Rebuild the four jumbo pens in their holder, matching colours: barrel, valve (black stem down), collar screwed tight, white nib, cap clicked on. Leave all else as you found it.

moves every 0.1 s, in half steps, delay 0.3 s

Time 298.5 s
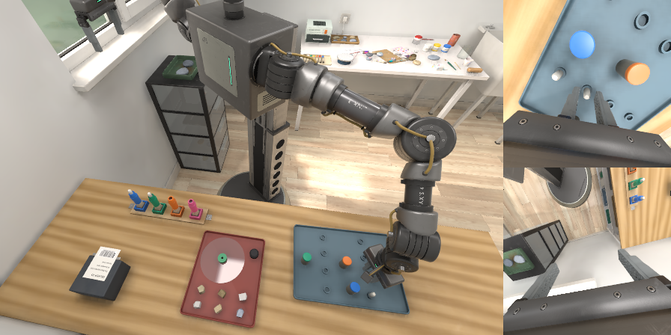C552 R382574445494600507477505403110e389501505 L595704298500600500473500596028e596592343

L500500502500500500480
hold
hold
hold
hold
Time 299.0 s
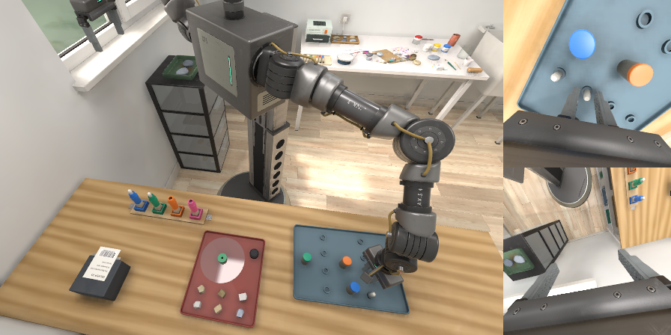C552 R382574445494600507477505403110e389501505 L595705298500600500473500596028e596592343

hold
hold
L500500500500500500496
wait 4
L500478500e509494511
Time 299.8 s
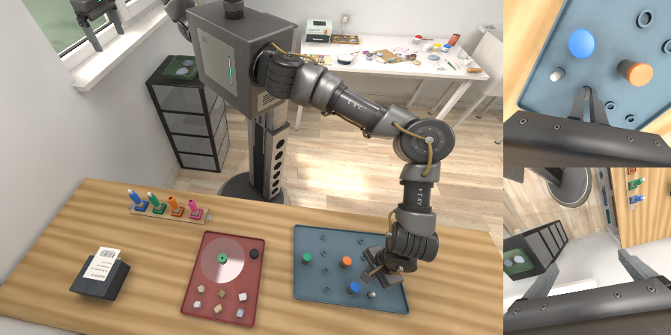C552 R382574445494600507477505403110e389501505 L595705298500600500473500596011e596592343

L500454500e518486522
L500426500e524476533
L496412504
L473420511
L441442520
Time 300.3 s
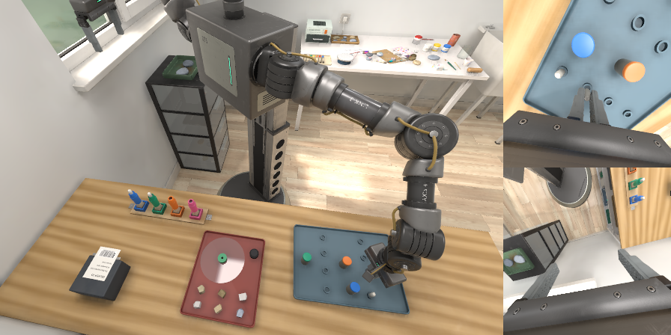C552 R382574445494600507477505403110e389501505 L595697298500600500473500596011e599589347

L410466528e508496515
L394482534e502504504
L385488537e493508489
L385490539e486506478
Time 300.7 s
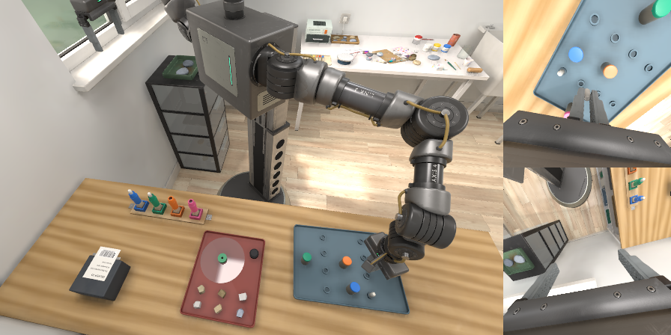C552 R382574445494600507477505403110e389501505 L585684302500600499473501596011e603585352

L387490540
L385490539
L385490537
L385490537
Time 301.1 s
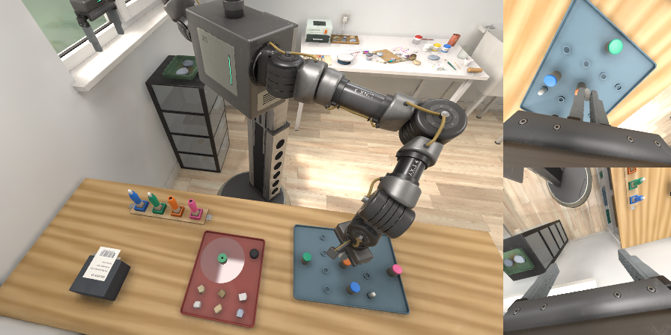C552 R382574445494600507477505403110e389501505 L562682310500600499473501596011e600586348

L385488537e441502431
L385488537
L385488537
L387490538
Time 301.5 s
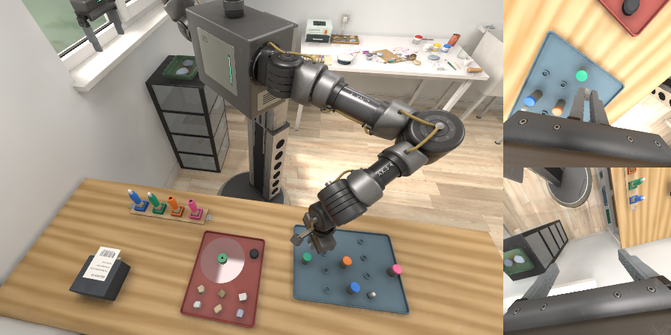C552 R382574445494600507477505403110e389501505 L540680318500600500473500596011e591585336

L384490533
L384490529
L384488531
L385488535e358488442
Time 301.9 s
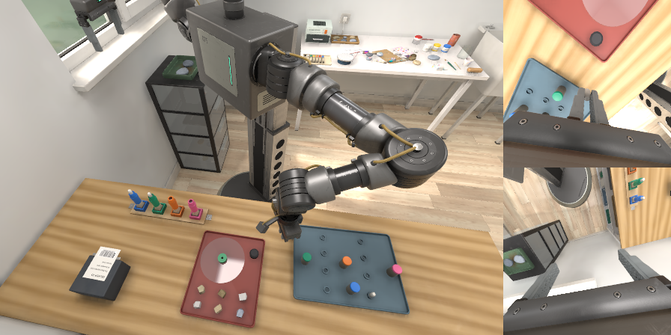C552 R382574445494600507477505403110e389501505 L517678325500600500473500596011e572584320

L387488538
L389488542
L388490546
L388490546
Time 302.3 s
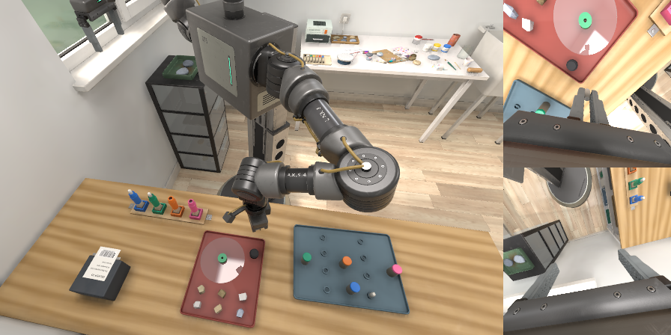C552 R382574445494600507477505403110e389501505 L494676332500600500473500596011e544582309

L389490542e361490501
L387488540e364484511
L387488540e367468519
L389488540e372466530
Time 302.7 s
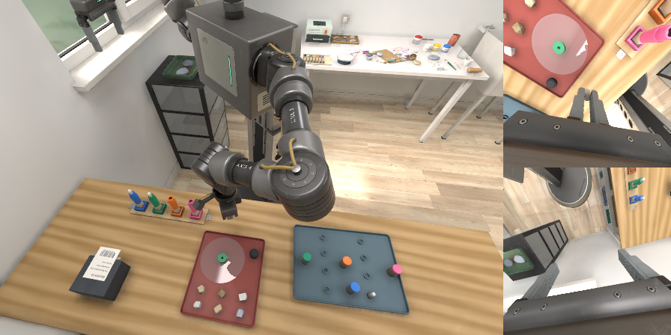C552 R382574445494600507477505403110e389501505 L472674341500600500473500596011e514581306

L387488538
L387490538
L385490537
L389490536
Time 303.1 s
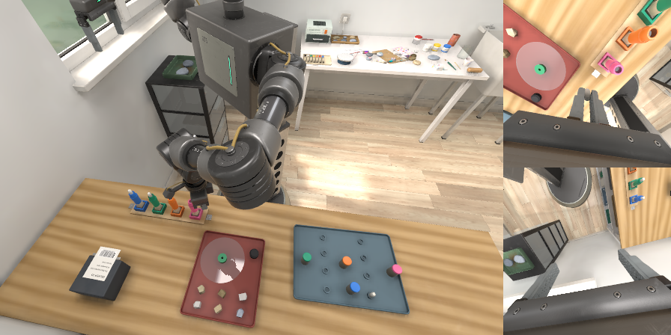C552 R382574445494600507477505403110e389501505 L449672350500600500473500596011e488576312

L400494533
L418502529
L448514518
L471520509
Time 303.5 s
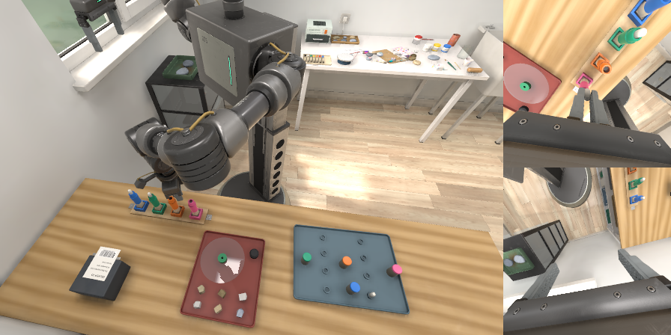C552 R382574445494600507477505403110e389501505 L427670357500600500473500596011e469575322

L490520503
L498512500
L502506500
hold
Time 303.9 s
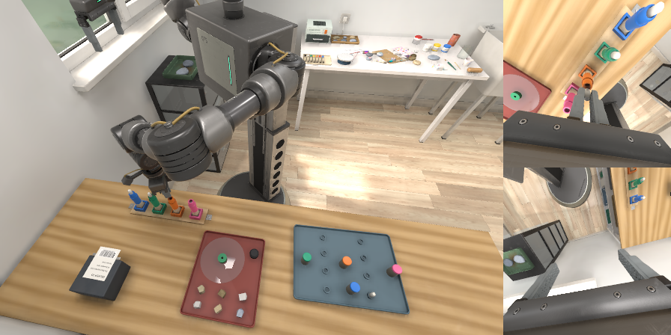C552 R382574445494600507477505403110e389501505 L419673360500600500473500596011e463578326

L500500500
hold
hold
hold
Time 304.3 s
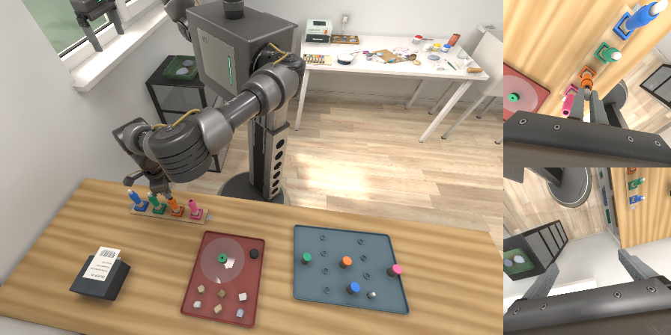C552 R382574445494600506477505403110e389501505 L420674360500600500473500596011e463579326

L500510498
L498518498
L498524500
L500522500
L500518500
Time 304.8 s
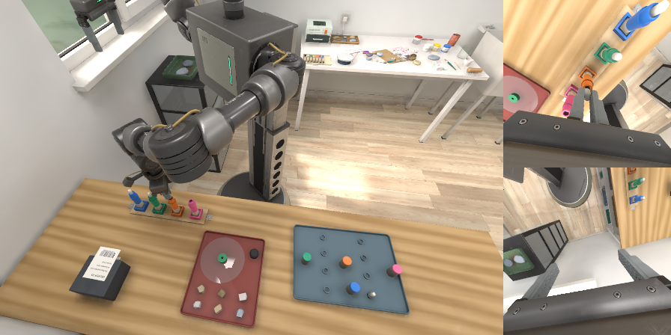C552 R382574445494600506477505403110e389501505 L419676360500600500473500596011e463580326

L500510500
hold
hold
L500502500
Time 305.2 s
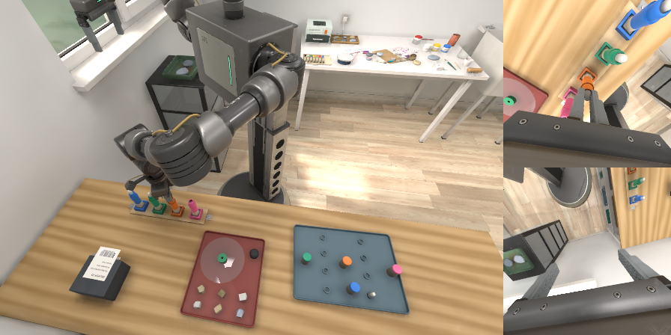C552 R382574445494600507477505403110e389501505 L419679359500600500473500596011e462583327

hold
hold
L500502500500500500517
hold
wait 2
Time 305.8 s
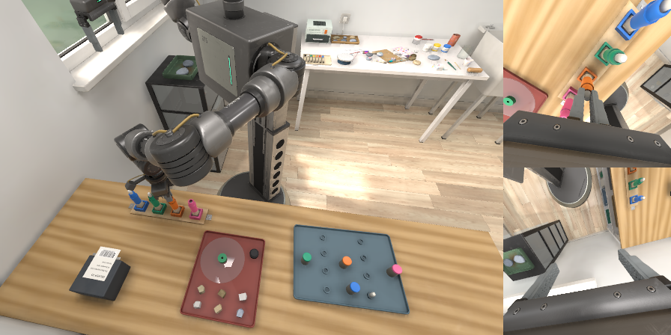C552 R382574445494600506477505403110e389501505 L419679360500600500473500596011e462583327

hold
hold
L500478500e500476498
L502458498
L513448493
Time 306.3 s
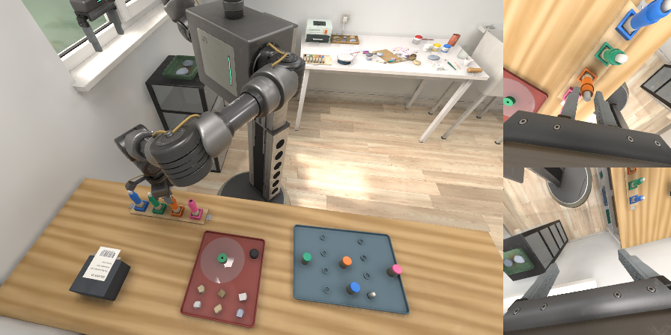C552 R382574445494600507477505403110e389501505 L419679360500600500473500596028e462583327

L534456488
L563472473
L591492462
L606508455500498498500
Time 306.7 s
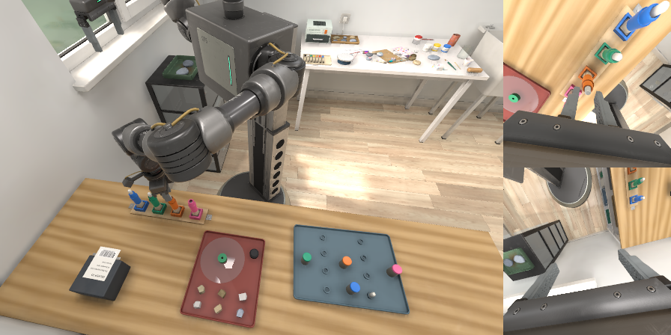C552 R382574445494600506477505403110e389501505 L421672359500600500473500596028e465576325

L610512454
L610512454
L610512456e611502460
L610514456500498500500
